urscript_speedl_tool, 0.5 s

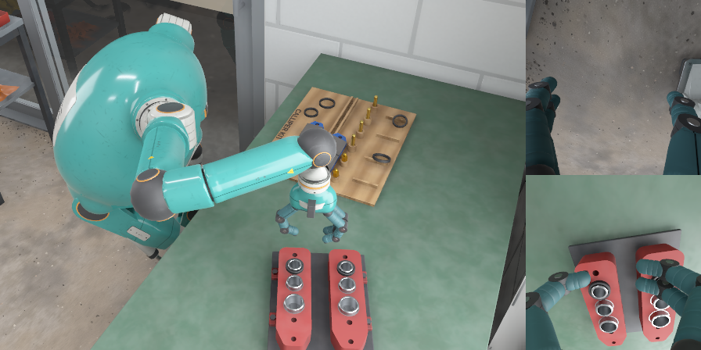R 95 872 758, 1 100 -1, 99 -1 -15, 49, tips 0 -34 130, 12 32 131, -12 32 131. L -270 1594 1611, 0 100 1, 7 1 -100, 126, tips 0 75 145, 12 -74 147, -12 -74 147. Base. Camera 1812, 0 68 73, 100 0 0

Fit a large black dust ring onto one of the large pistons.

speedl(in_tool([0.253, 0.109, -0.018, 0.01, 0.00, 0.44]), a=5) # right
rq_move(157) # right
set_thumb([0.000, 0.000, 0.000]) # right
set_index([0.000, 0.000, 0.000]) # right
set_middle([0.000, 0.000, 0.000]) # right
speedl(in_tool([0.000, 0.000, 0.000, 0.00, 0.00, 0.00]), a=5) # left
rq_move(0) # left
set_thumb([0.000, 0.000, 0.000]) # left
set_index([0.000, 0.000, 0.000]) # left
set_middle([0.000, 0.000, 0.000]) # left
set_base([0.000, 0.000, 0.000])
